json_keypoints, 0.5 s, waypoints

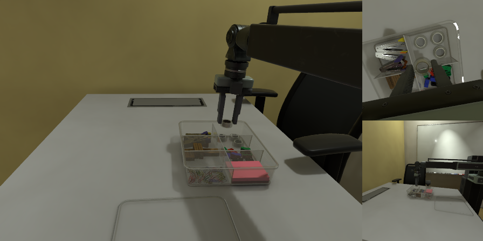R 220 -830 104, 5 0 -100, -100 3 -5, 39. Camera 442 -151 404, -9 -91 -40, -100 9 3
{"arm": {"points": [214.5, -830.1, 223.9, 249.5, -831.0, 105.4, 191.0, -829.1, 102.6]}}

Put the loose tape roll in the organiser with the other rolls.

{"arm": {"points": [209.5, -832.4, 223.7, 242.6, -833.1, 105.0, 186.8, -831.7, 102.6]}}
